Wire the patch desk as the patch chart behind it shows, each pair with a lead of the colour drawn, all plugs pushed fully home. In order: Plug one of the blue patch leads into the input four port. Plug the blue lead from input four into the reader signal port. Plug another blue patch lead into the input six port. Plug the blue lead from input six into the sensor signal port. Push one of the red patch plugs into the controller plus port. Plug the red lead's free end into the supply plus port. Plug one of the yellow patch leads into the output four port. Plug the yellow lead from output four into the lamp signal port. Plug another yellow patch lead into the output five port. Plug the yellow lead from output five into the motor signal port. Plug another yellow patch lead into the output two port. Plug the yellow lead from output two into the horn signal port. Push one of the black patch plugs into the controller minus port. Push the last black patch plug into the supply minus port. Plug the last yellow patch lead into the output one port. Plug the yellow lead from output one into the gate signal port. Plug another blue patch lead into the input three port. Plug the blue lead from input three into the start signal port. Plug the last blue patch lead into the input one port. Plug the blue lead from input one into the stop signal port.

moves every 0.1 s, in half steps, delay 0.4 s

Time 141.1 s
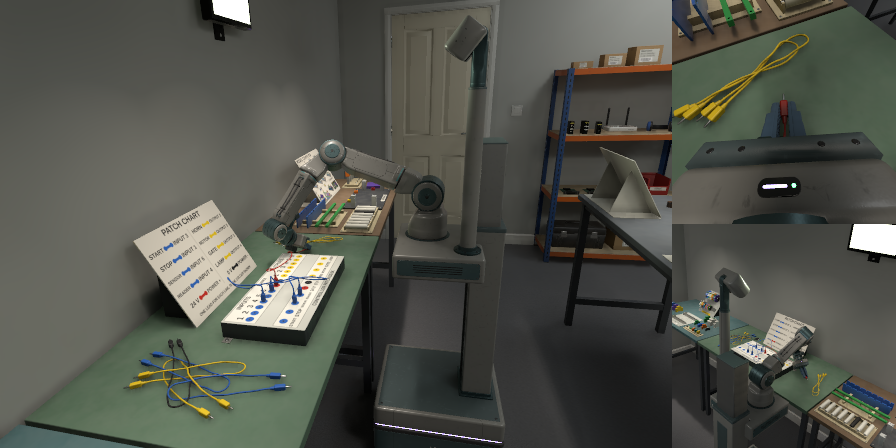C519 R464654634543560568585500447011e495560631

R501388476467534528500
R504406446469536533500
R505432412470538536500e564438507
R509464387473538538500e556448498
R510488379475538539500
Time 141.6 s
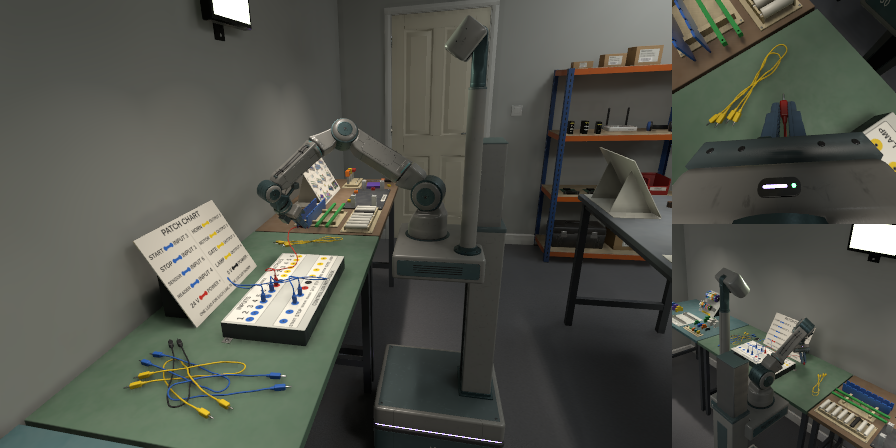C519 R463625626542580543571501429011e511538638

R509500376479536541500
R509504376482536543500
R509506376483536545500
R510506374487536547500e548458439
R509506376489536546500e542466425
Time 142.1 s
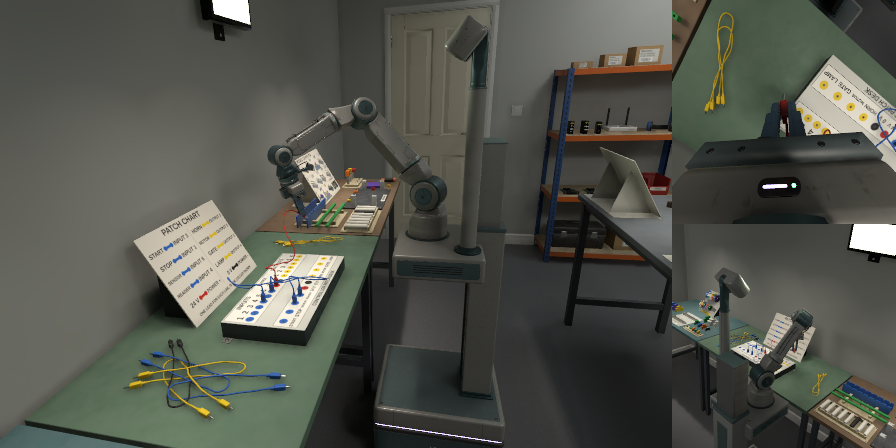C519 R465613601519598510542501409011e526523635

R509506376492536545500e536474410
R509506380496534546500e526484403
R510506386500532543500e511496402
R509518389502530539500e490514400
R508536394504528536500e469532396
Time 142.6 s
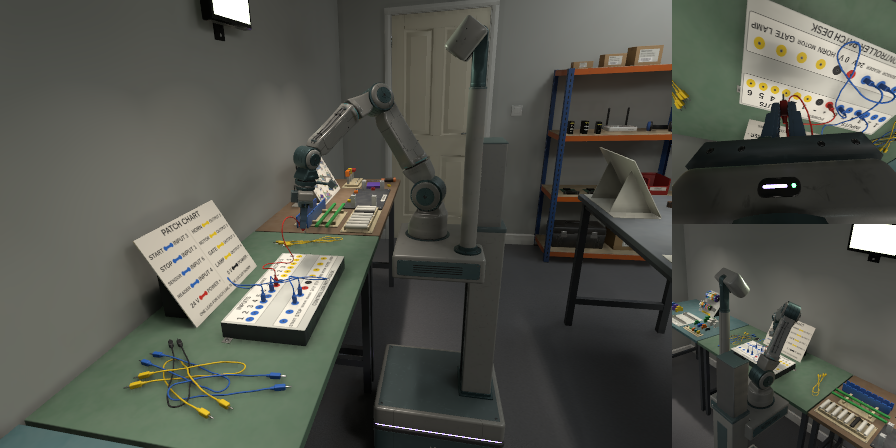C519 R467614567479598499509501400011e538513617

R504558414504520527500
R503574443502512517500
R501576471
R501570489501500503500
R501554498
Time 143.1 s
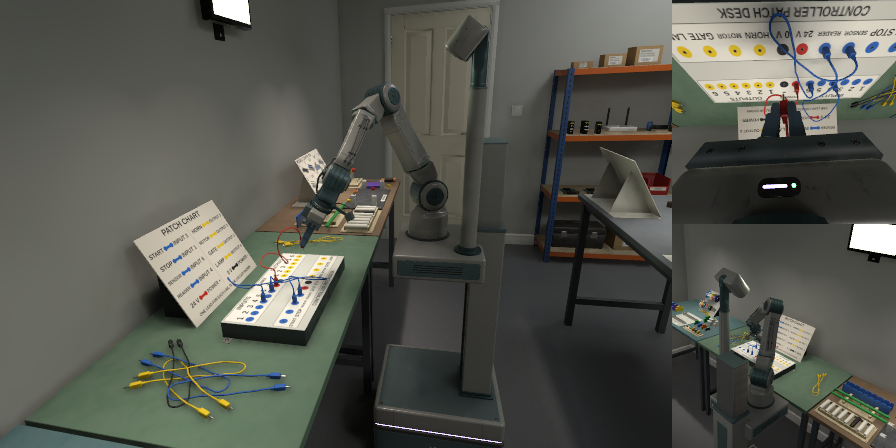C519 R470620538447584510481500402011e534518591

R501540503
R502526501
R500516500
hold
hold
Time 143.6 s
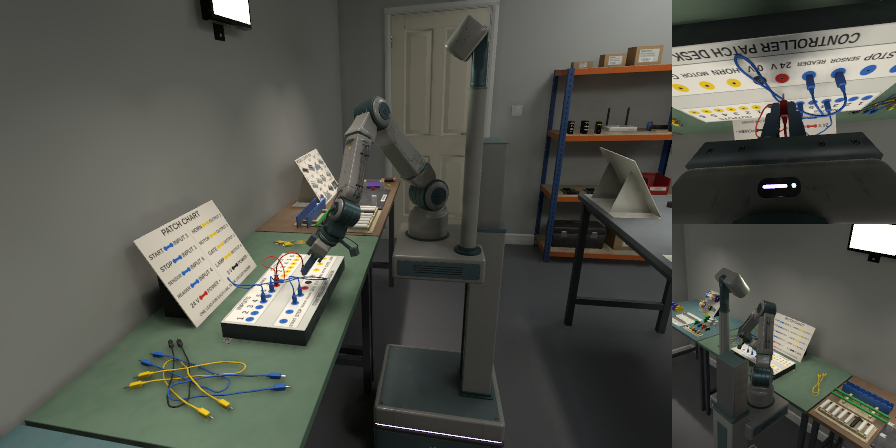C519 R470637532443581513477500403011e527526581

hold
R500502500
R500506500
R500508500
R500510500
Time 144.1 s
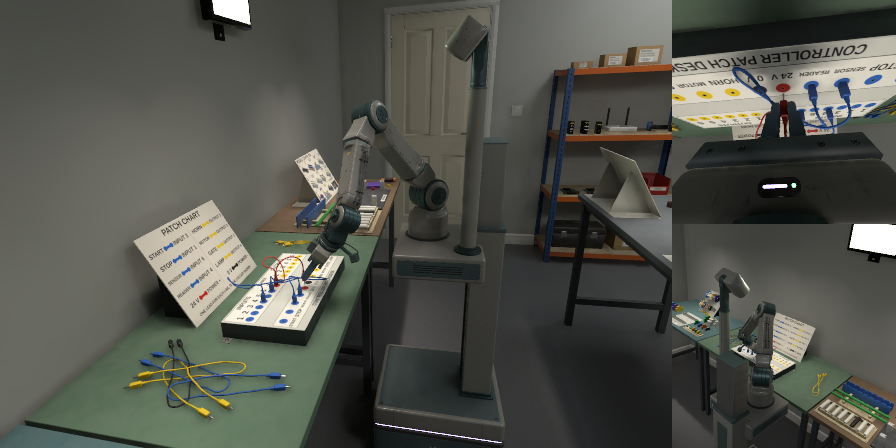C519 R470640533443581513478500403011e526528580

R500512500
R500512500
R500510500
R502510501
R502512501500500500500
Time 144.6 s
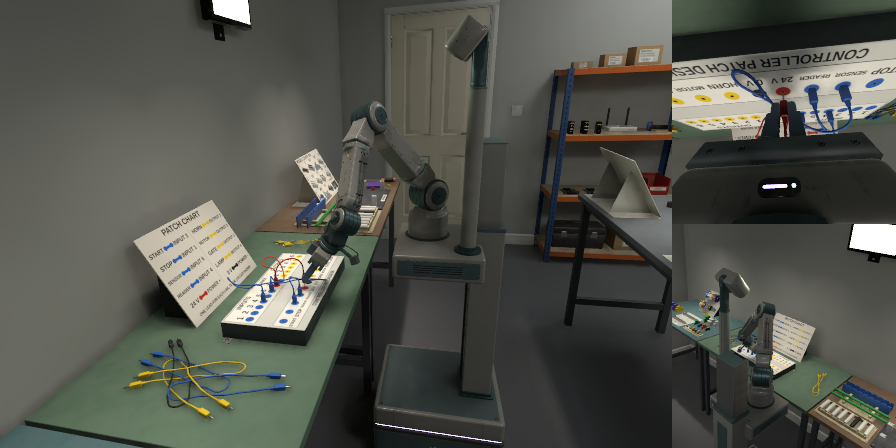C519 R470642532443581513478500403011e525529579

R502514501
R502516501
R502516501
R502520501
R502520501
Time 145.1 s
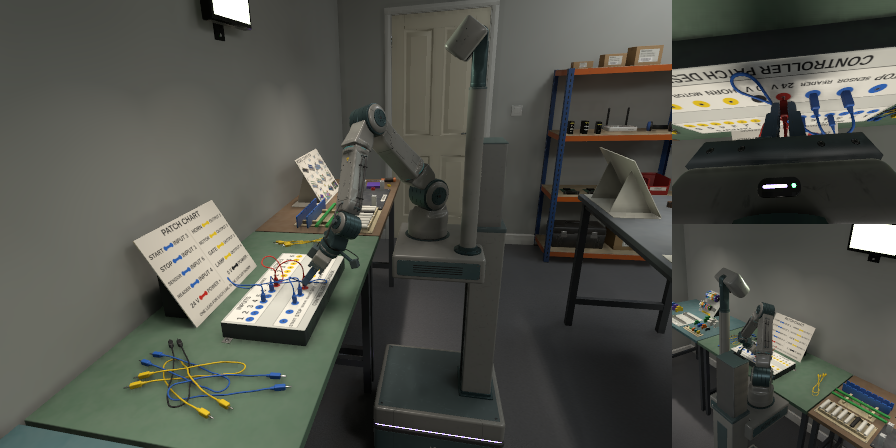C519 R470645532442581513478500403011e524530578

R502520501
R502526501
R500502500499500497500
hold
hold
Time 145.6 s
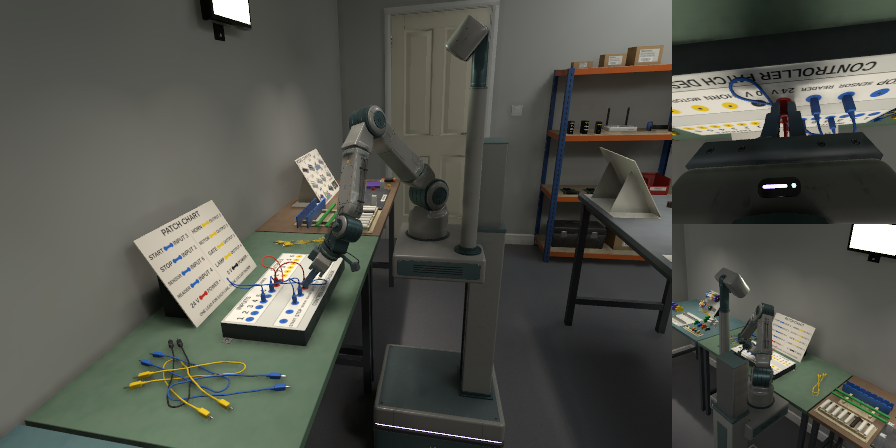C519 R470646532441580513478500403011e523531577

hold
hold
hold
R500500500500500500500
hold
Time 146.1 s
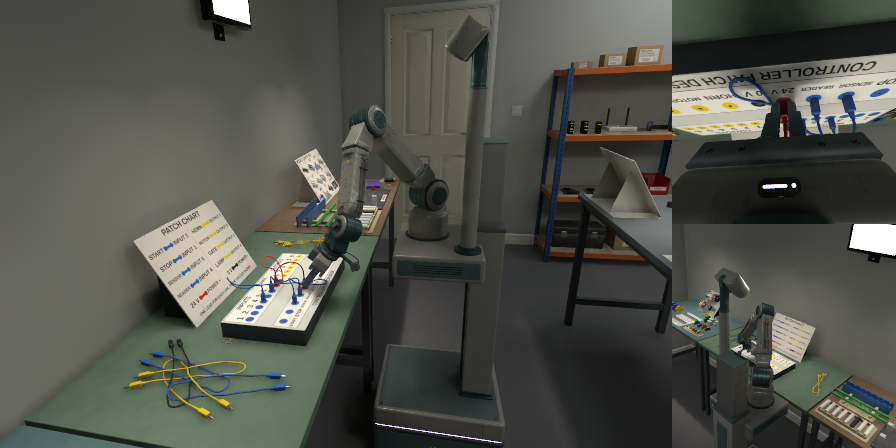C519 R470646532442580513478500403011e524531577

hold
hold
R500500500500500500515
R500500500500500500510
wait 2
R500498500
R503494499499500497500
R504486500
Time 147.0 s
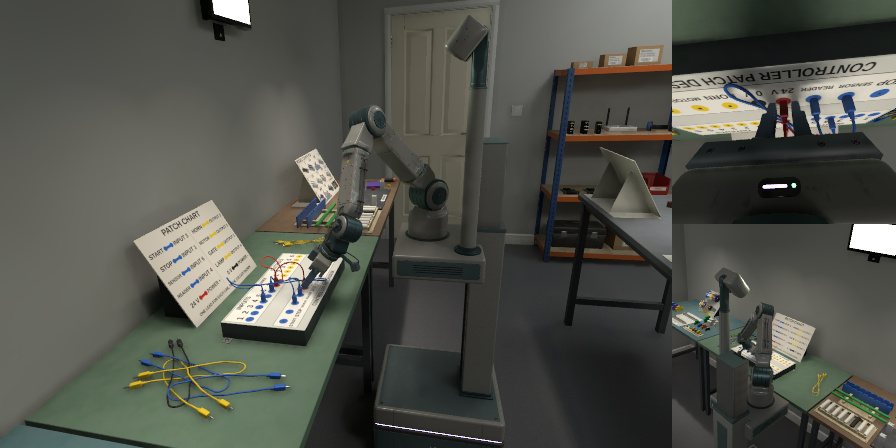C519 R470646532442580513478500403021e524531577

R509474500
R512466499
R514456496
R514450499500500500506
R509446500
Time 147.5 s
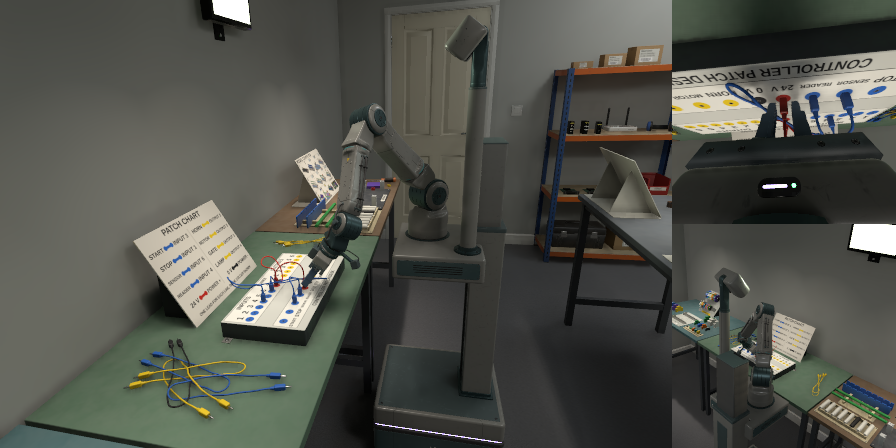C519 R471643532443581513477500403021e525529578

R499446511500502500500
R486452540501510498500
R477462569501520498500
R471478586500534500500
R468492591500546500500
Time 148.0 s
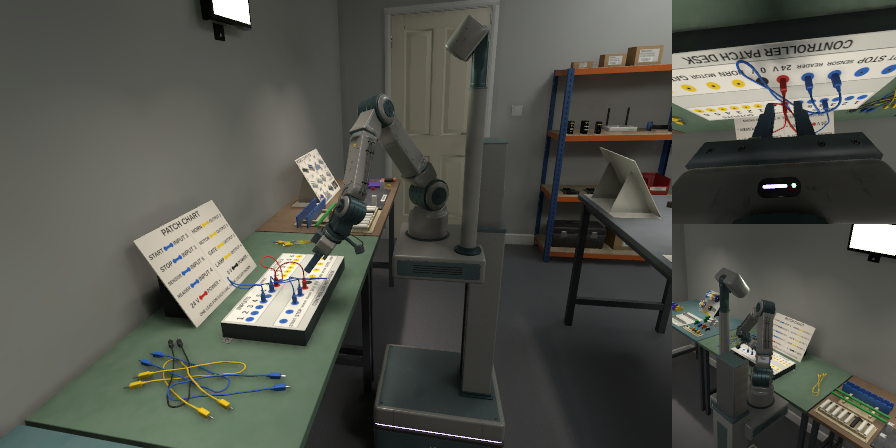C519 R473630533443581513477500403027e532522583

R466502595500556500500
R468506596500562500500
R468506596500564500500e466518514
R468504596500564500500e462522516
R468506596500564500500e460524515
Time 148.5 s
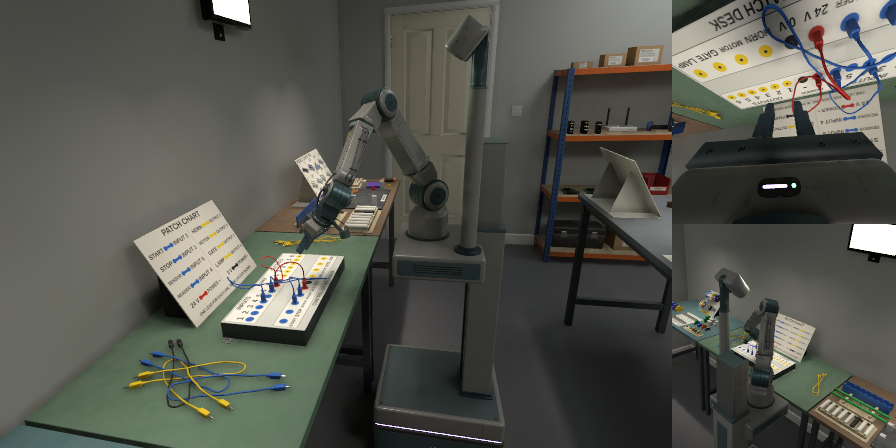C519 R466625555451581532445500416027e533519590

R469506594500564500500
R470506591500560500500
R471504589496558498500
R471504584485556499500
R472504583471554499500
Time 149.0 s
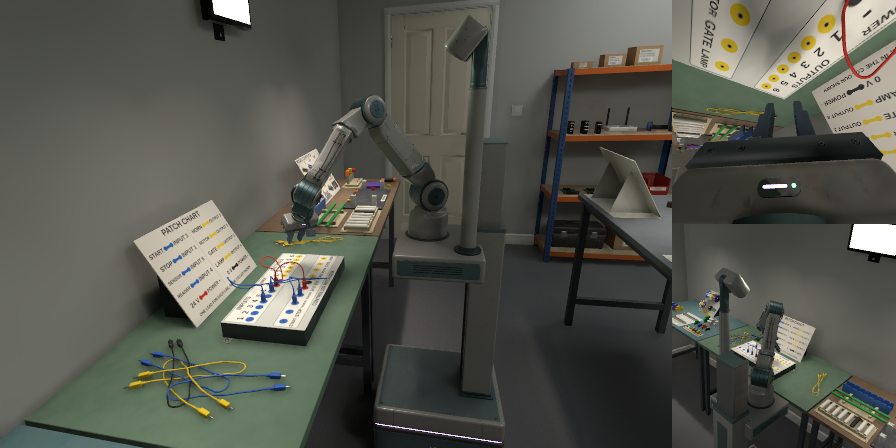C519 R457626580478581554407500462027e523525594

R473504581462552503500
R473504576458550507500
R475504573456548511500e504498588
R475502573457548513500e510496589
R476504576458548519500e517494584
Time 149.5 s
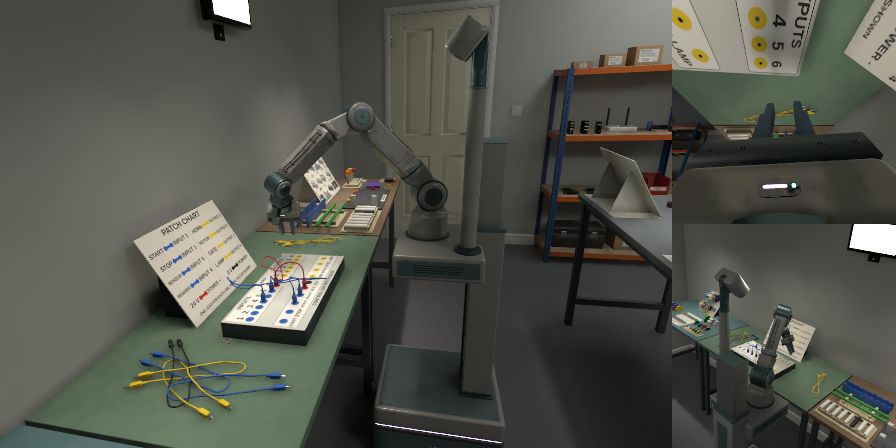C519 R449627603505591541401499514027e516529607

R476504576460550524500e526492579
R475504577463550528500
R475502577465550532500
R475504577469550533500
R473504576472550537500
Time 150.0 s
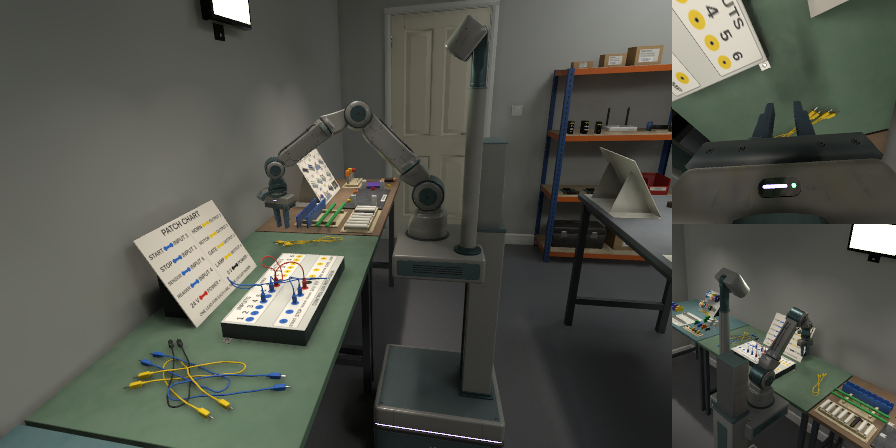C519 R443629623500600501418500557027e519527629

R474506575474550541500
R476510576478552542500
R476520576481550544500
R475534573487548547500
R480560564490544549500
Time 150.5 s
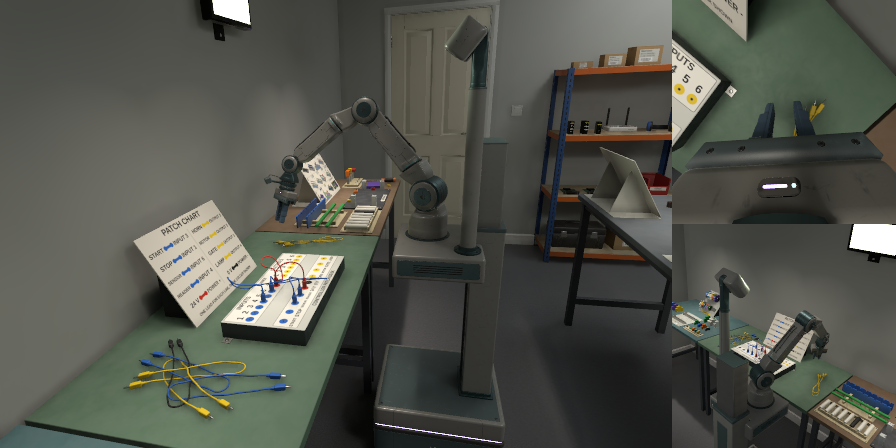C519 R436630644463591481453500588027e529526647

R486578549494536546500e526628649
R491578525498522533500
R495570502500508518500
R498554495501502507500
R499536497
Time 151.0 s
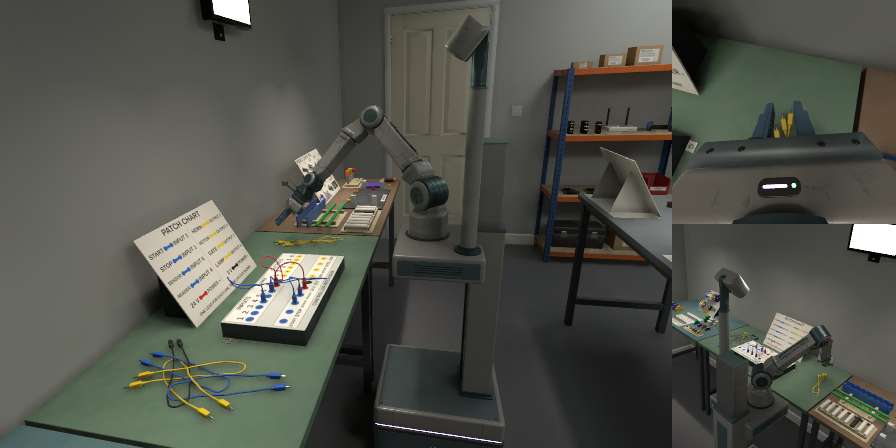C519 R430642662424565496494500600027e537544678

R499518497
hold
hold
R498500499499500497486
R492502498499502488500
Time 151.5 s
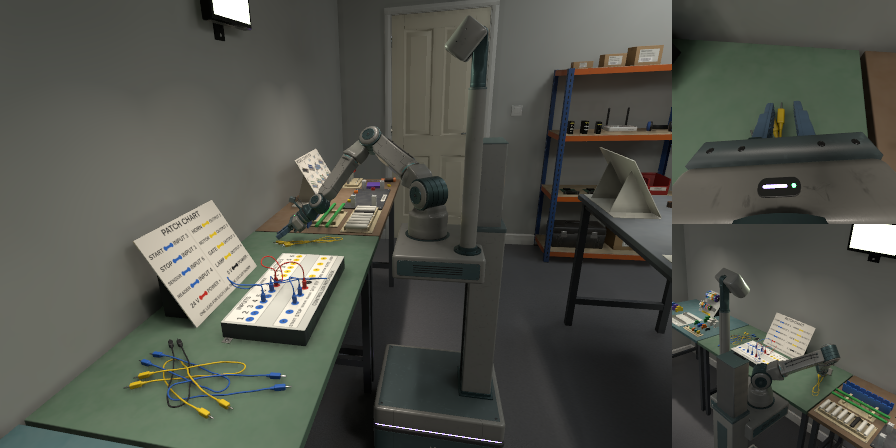C519 R429655662419559499498500600027e536559687

R484504496499504477500
R478504495500506470500
R477502497501506469500
R479500498500506470500
R480496496501508473500
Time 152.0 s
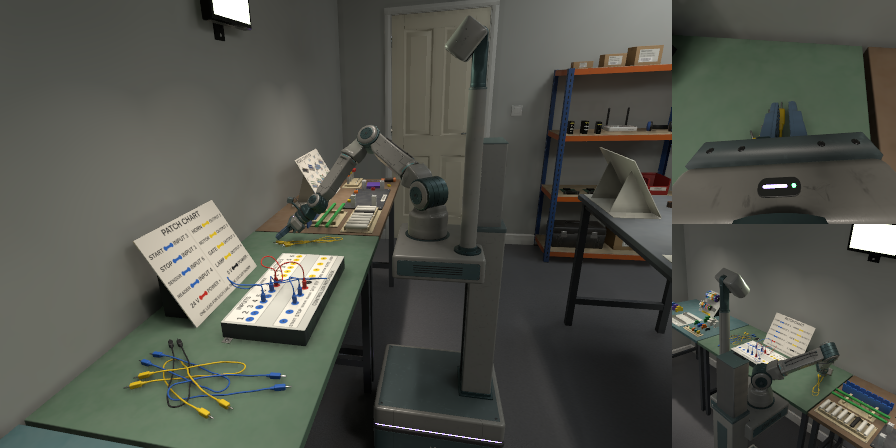C519 R428655662425566499500500600013e531554680

R488494498500506482500
hold
hold
hold
hold
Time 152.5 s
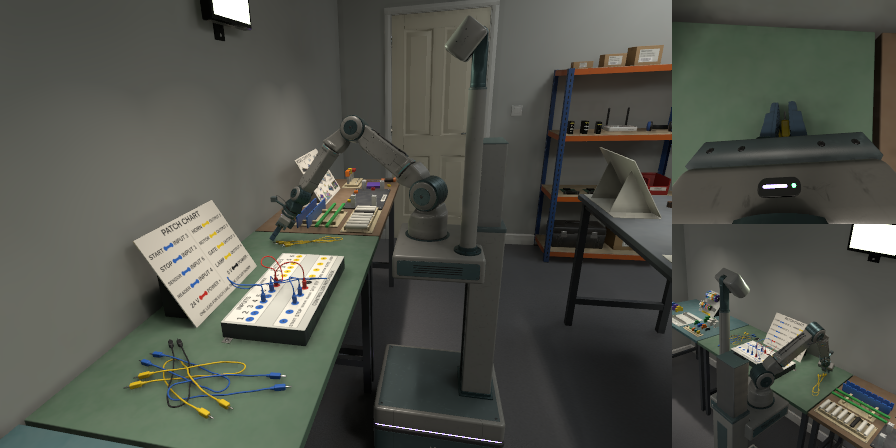C519 R422655661442582503505500600013e514542651

hold
R500502500
R498506499
R498510499
R500510500
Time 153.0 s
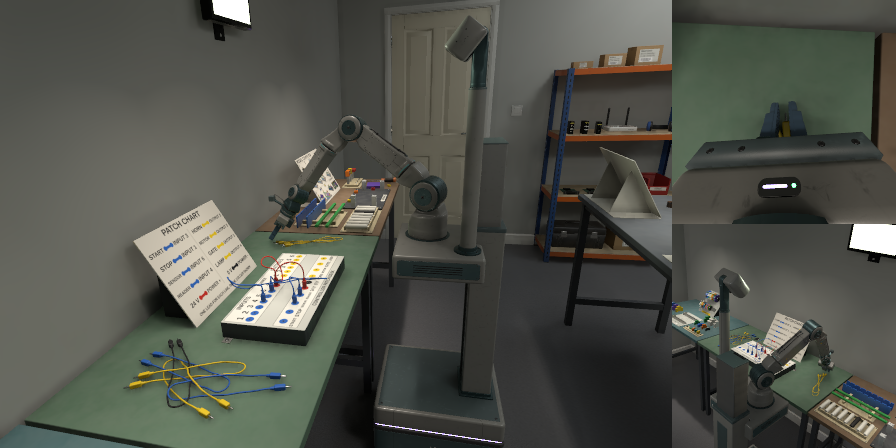C519 R423655662443582503506500600013e514542650

R500510500
R500510500
R500512500
R502512501
R502512501
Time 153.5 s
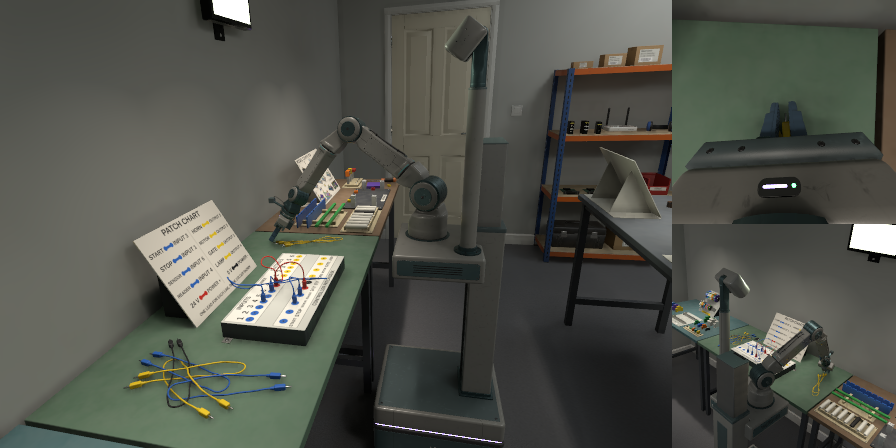C519 R422658661443582503506500600013e513543651

R500512500
R500510500
R500500500
hold
hold
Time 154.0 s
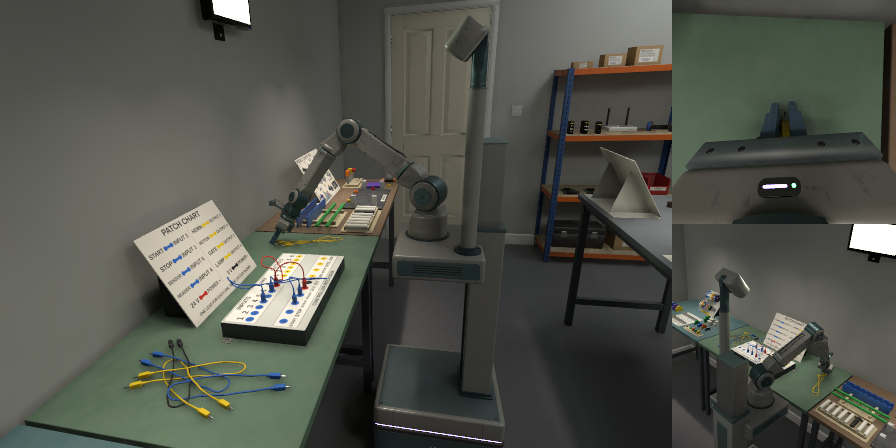C519 R423660661443582503506500600013e513545653

hold
hold
hold
R500500500500500500487
hold
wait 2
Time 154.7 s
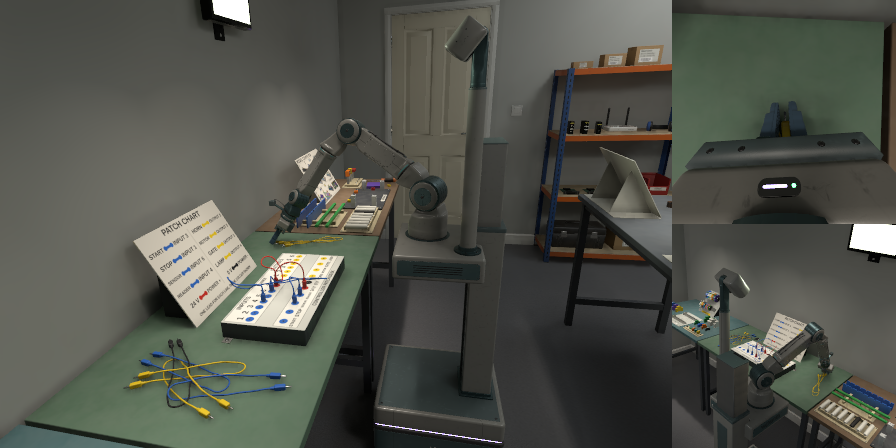C519 R423660661443582503506500600013e513545653

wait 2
R500500509
R501498516
R501498519
R500498518
R500498518
R501498519500500500525
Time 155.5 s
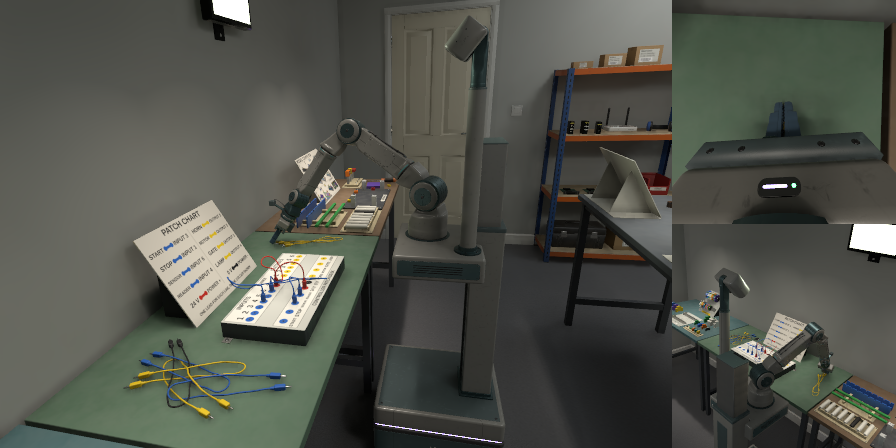C519 R423660663443582503506500600002e513545654

hold
hold
hold
R500498500
R500484500
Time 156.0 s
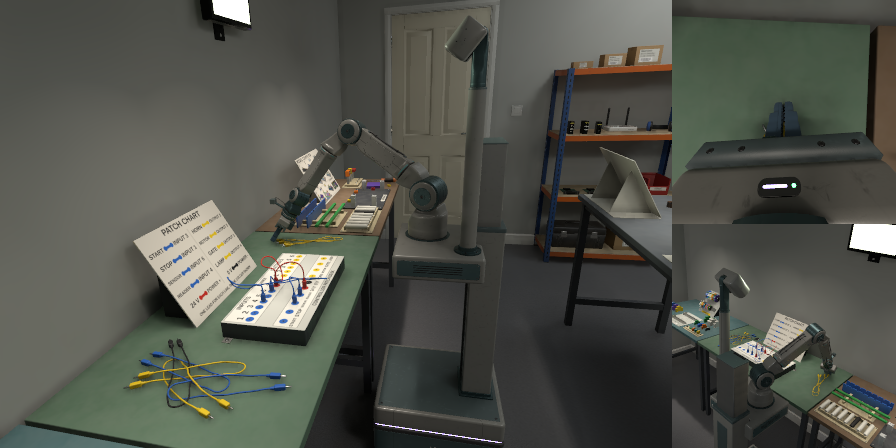C519 R423660667443582503506500600027e514546656

R500474500
R500480500
hold
R499500502
R500498500
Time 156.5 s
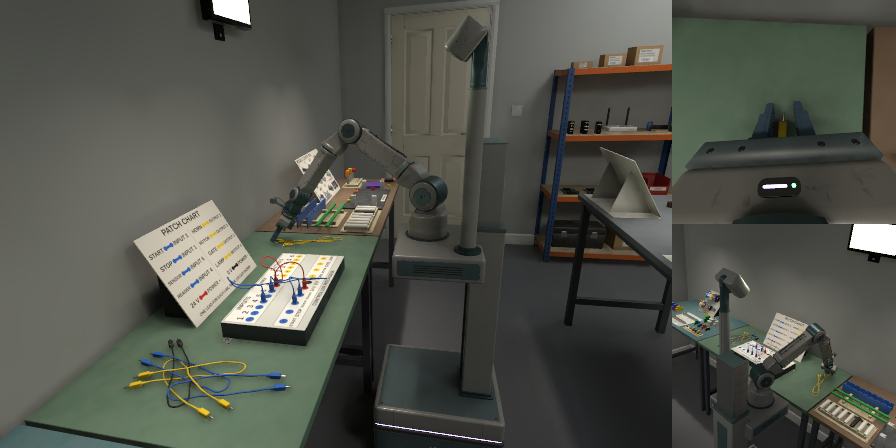C519 R423657667443582503506500600027e515544654

hold
R507492499501500503500
R513486500501500507500
R520492501501498519500
R515500501500498530500e567542621
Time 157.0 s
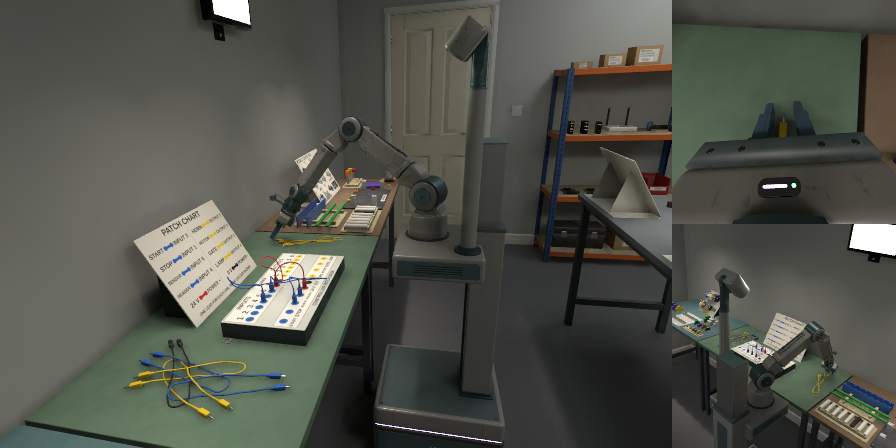C519 R423656667443582503506500600027e515543654

R514498503502500535500e572564626
R513496498501500537500e569576613
R514496499499500531500e559572590
R516502499500500518500e537544551
R514504499e519520524
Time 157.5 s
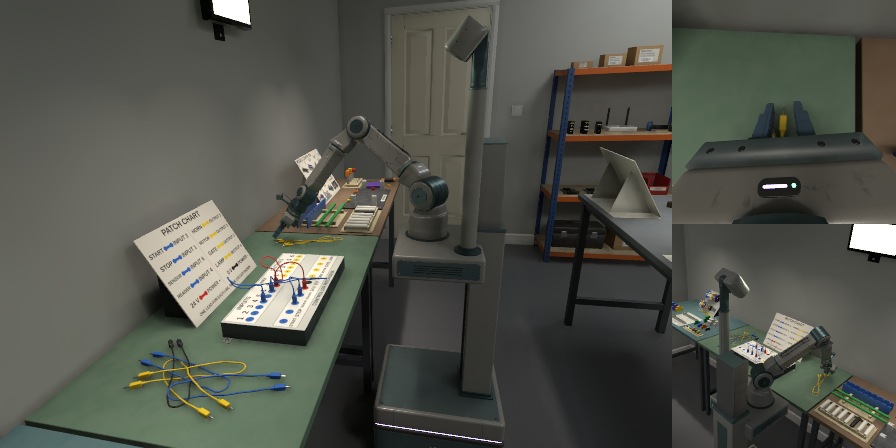C519 R426654668431572504505500600027e528549675

R508504497
hold
hold
hold
R500502500500504500494
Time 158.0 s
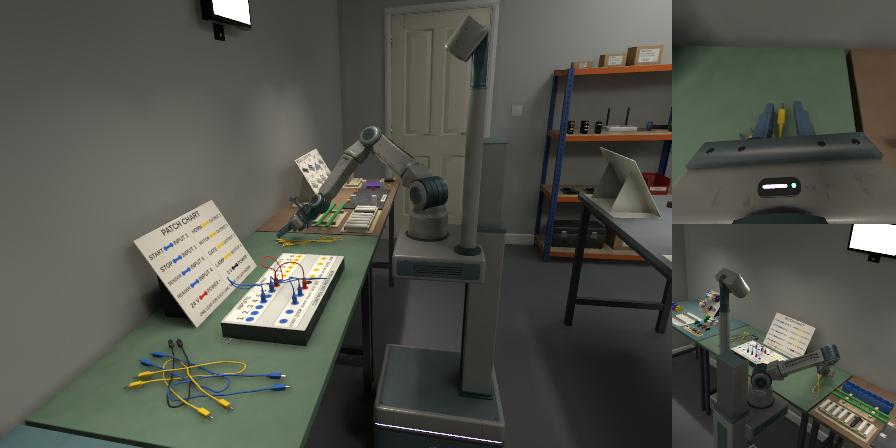C519 R430654667419559504505500600027e537559688

R499506497500510500500
R500508496500516500500
R501510498500516500500
R500510500
R501512498
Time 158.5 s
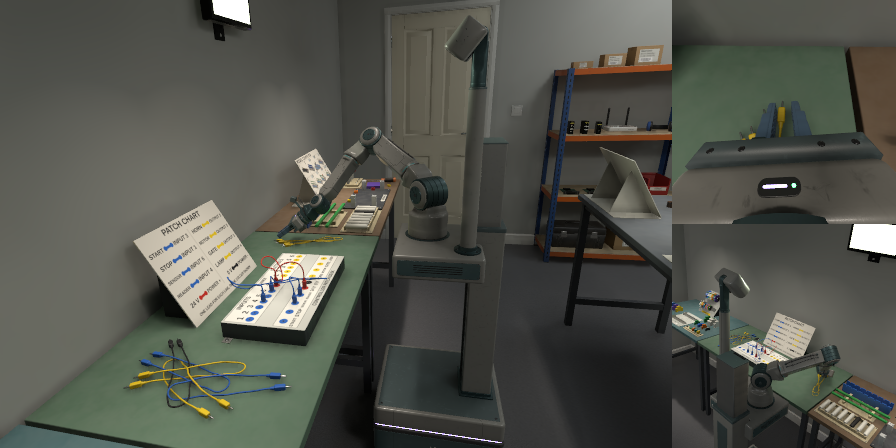C519 R430655667419559507508500600021e536559687

R501512498
R500512500
R500498500
hold
hold
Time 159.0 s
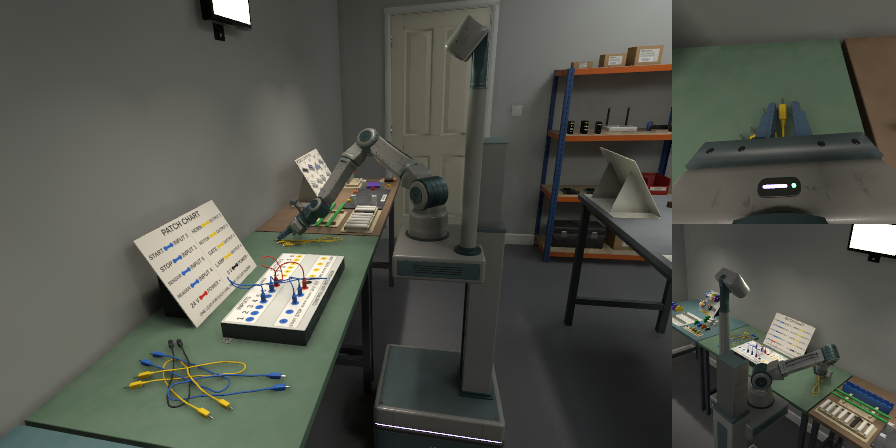C519 R430658667420558513516500599021e533561686

hold
R500500500
hold
R500500500500500500479
hold
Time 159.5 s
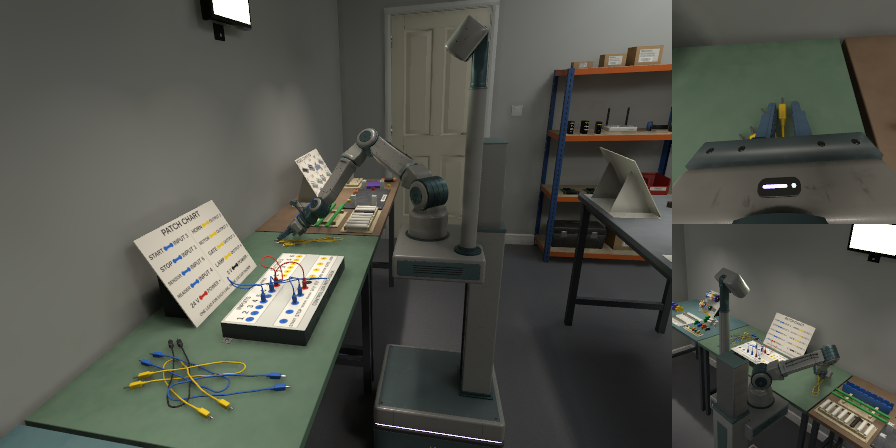C519 R430657667420559512515500599021e533561686

hold
hold
hold
hold
R493498505
R487496511
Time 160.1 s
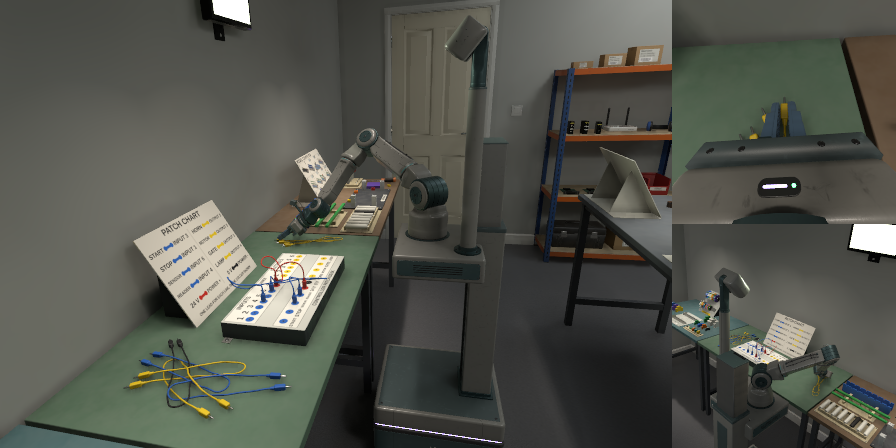C519 R430657667420559512515500599011e533561686

R480498517
R480498517500500500516
R487500511
R495500504
hold
R500498500
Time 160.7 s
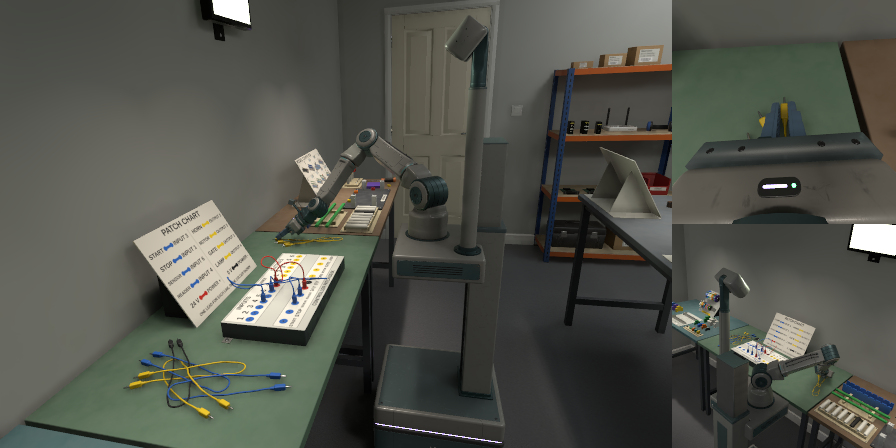C519 R427657669420559512515500599011e532561686

R500494500
R500490500
R500492500
hold
hold
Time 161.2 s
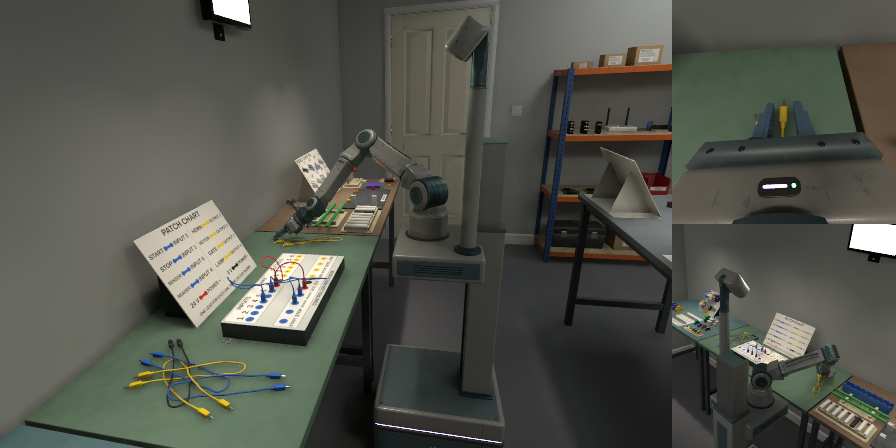C519 R426657670420559512515500599027e532561685

R500500500500502500500
R504500497500512500500
R508500497500520500500
R506504497500516500500
R503510499500508500500
R502512501
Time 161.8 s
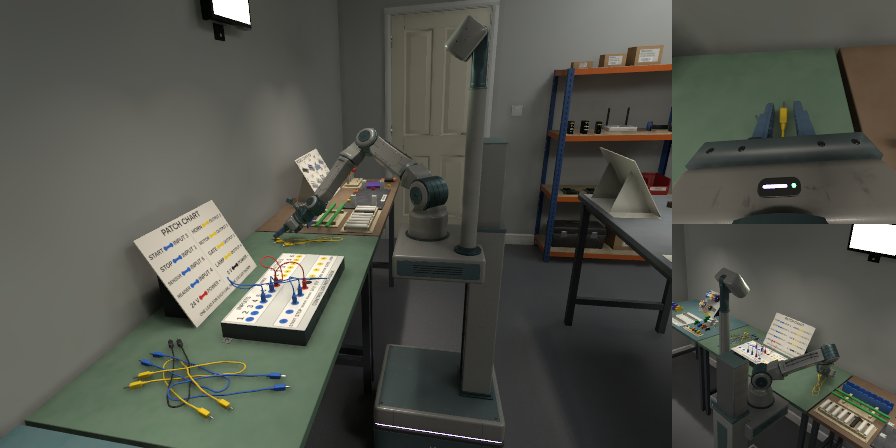C519 R426655670420559514517500599027e531560684

R500512500
R500512500
R500512500
R500510500
R500510500
